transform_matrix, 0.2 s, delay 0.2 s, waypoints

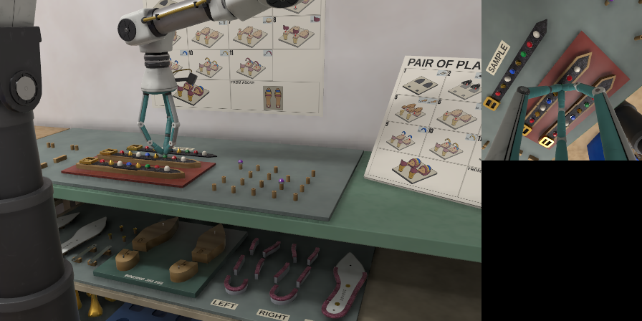R 474 18 54, 0 0 -100, -99 -16 0, 0, tips 0 -6 199, 5 3 199, -6 3 199. Base. Camera -457 -575 361, 88 37 -30, 38 -93 -3
matrix: 0.165 -0.986 0.000 0.474 -0.986 -0.165 0.001 0.018 -0.001 0.000 -1.000 0.054; gripper: 0.000; thumb: 0.000 -0.006 0.199; index: 0.005 0.003 0.199; middle: -0.006 0.003 0.199
base: 0.000 0.000 0.000

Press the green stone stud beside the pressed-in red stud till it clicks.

matrix: 0.165 -0.986 -0.002 0.473 -0.986 -0.165 0.010 0.018 -0.010 0.000 -1.000 0.029; thumb: 0.000 -0.003 0.198; index: -0.001 -0.001 0.197; middle: 0.000 0.000 0.197
base: 0.000 -0.001 0.000
